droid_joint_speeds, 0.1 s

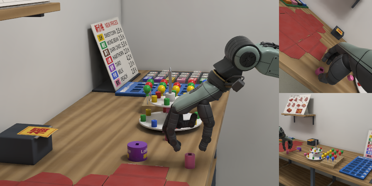R joints -31 0 106 -15 -72 23, 524 227 915, 0 0 -100, 99 13 0, 44, tips 19 24 149, 31 87 150, 8 88 150, -14 48 79. Torso joints 777. Base. Camera 317 1330 1324, 28 -93 -24, -96 -29 -2

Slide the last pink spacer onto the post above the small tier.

[0.01, -0.03, -0.12, 0.00, 0.15, 0.03, 0.66, 0.000, 0.029, 0.000, 0.000, -0.025, 0.000, 0.000, -0.025, 0.000, 0.000, 0.000, 0.000, 0.000, 0.000, 0.000, 0.00]
